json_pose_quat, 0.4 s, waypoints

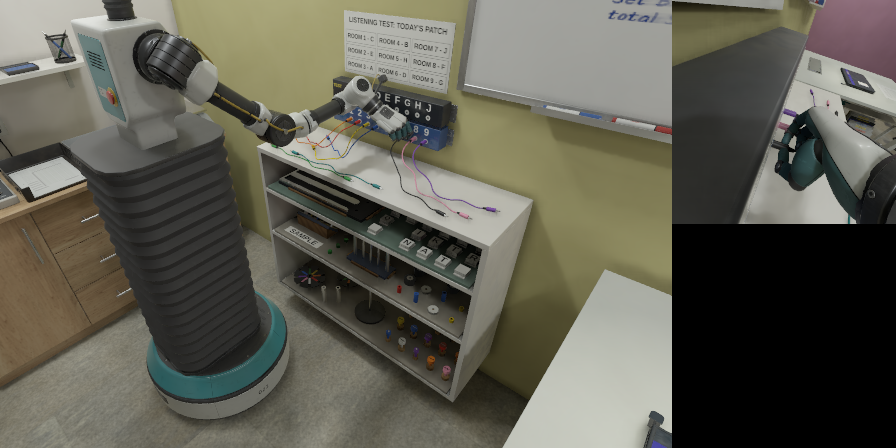R 634 -412 956, 39 -11 -92, -4 -99 10, 0, tips 17 36 106, 19 56 109, 7 45 62, -11 43 56, -22 42 51. Base. Camera -460 -1154 1549, 58 57 -58, 68 -73 -3
{"arm": {"position": [0.634, -0.412, 0.956], "rotation": [0.054, 0.978, -0.009, 0.199], "gripper": 0.000, "thumb": [0.017, 0.036, 0.106], "index": [0.019, 0.056, 0.109], "middle": [0.007, 0.045, 0.062], "ring": [-0.011, 0.043, 0.056], "little": [-0.022, 0.042, 0.051]}, "base": [0.000, 0.000, 0.000]}

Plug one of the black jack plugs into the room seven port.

{"arm": {"position": [0.634, -0.409, 0.957], "rotation": [0.054, 0.979, -0.008, 0.198], "gripper": 0.009, "thumb": [0.016, 0.029, 0.106], "index": [0.017, 0.065, 0.108], "middle": [0.007, 0.044, 0.067], "ring": [-0.011, 0.041, 0.059], "little": [-0.021, 0.040, 0.053]}}
